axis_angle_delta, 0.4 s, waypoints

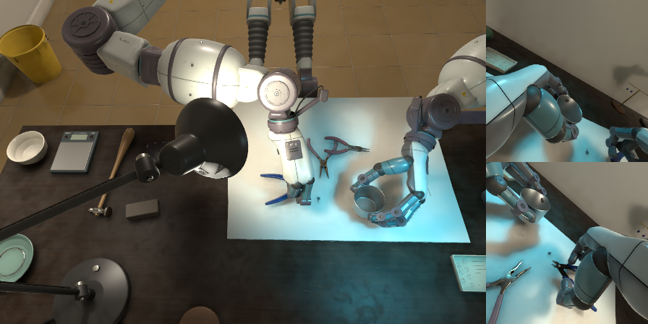R 761 -2 29, 3 0 -100, 98 20 3, 20, tips 24 30 133, 26 86 135, 8 54 84. L 817 156 68, 33 -83 -45, -93 -37 0, 54, tips 22 -20 153, 30 -94 154, 6 -95 153. Camera 1100 -86 741, -50 -5 -87, -3 100 -5

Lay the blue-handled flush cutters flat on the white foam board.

right position: -1.0 -0.4 0.5; rotation: 0.03 0.01 1.00 16.4; gripper: 0.5; thumb: 0.0 0.3 -0.1; index: 0.0 -0.5 -0.1; middle: 0.0 0.1 -0.5
left position: 0.0 0.0 0.0; gripper: 3.9; thumb: 0.1 -0.9 -0.1; index: 0.0 0.7 -0.1; middle: 0.0 0.2 0.0
